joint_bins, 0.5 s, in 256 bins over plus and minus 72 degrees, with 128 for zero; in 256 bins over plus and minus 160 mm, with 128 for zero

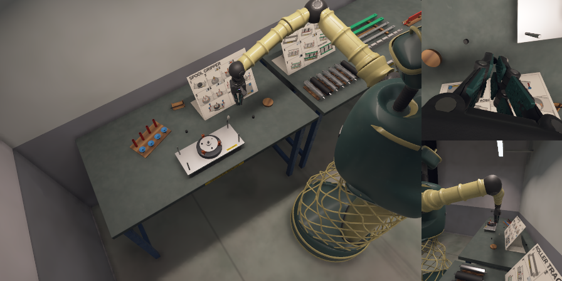R joints 112 29 62 98 -72 -73 -63, 760 -60 1048, 0 -1 -100, 82 57 -1, 8. Torso joints 707. Base. Camera 266 916 2289, 34 -44 -83, -88 -47 -11

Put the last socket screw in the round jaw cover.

119 108 136 112 126 126 86 0 128 128 128 128
